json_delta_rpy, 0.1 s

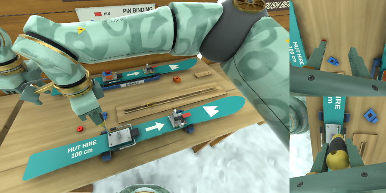R 330 151 214, 0 0 -100, 83 56 0, 32. L 428 391 195, 0 1 -100, 100 2 0, 46. Base. Head 0 49. Camera 153 0 507, 66 0 -75, 0 -100 0

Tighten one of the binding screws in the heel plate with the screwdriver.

{"right": {"position": {"x": 0.7, "y": -0.2, "z": 0.0}, "rotation": {"roll": 0.1, "pitch": 0.0, "yaw": -12.9}, "grip": 0.00}}
